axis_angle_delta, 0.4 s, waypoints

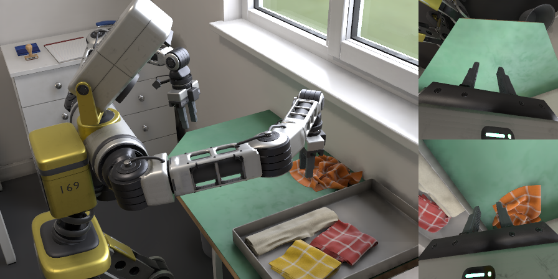R 560 -137 92, 0 0 -100, 25 97 0, 36. L 362 222 132, 7 -12 -99, 82 57 -1, 41. Base. Camera -151 -1078 875, 35 79 -50, 90 -43 -5

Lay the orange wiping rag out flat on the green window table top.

right position: 3.4 5.7 -4.7; rotation: 0.00 0.00 1.00 8.9
left position: 0.0 0.0 0.0; rotation: -1.00 0.08 0.00 0.1
